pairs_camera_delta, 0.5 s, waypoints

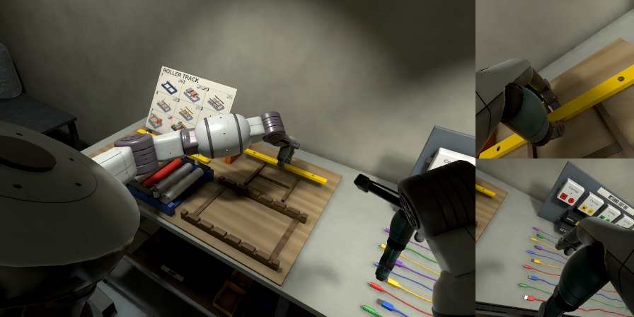R 314 177 596, -6 81 59, 72 -38 59, 119, tips 21 -14 152, 30 130 154, 6 130 155. L 184 20 1239, -4 79 61, -53 50 -69, 17, tips 22 -39 153, 30 -76 154, 6 -77 155. Base. Camera 795, 6 -81 -59

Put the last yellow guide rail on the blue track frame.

R: position x=+0 y=+0 z=-1 thumb thumb_x=+0 thumb_y=+0 thumb_z=+0 | L: position x=-25 y=-82 z=-70 rotation rx=-0.1 ry=+0.0 rz=+0.0 grip=-15 thumb thumb_x=+1 thumb_y=-16 thumb_z=-5 index index_x=+0 index_y=+9 index_z=-3 middle middle_x=+1 middle_y=+6 middle_z=-3 | base forward=+0 left=+0 turn_left=+0.0
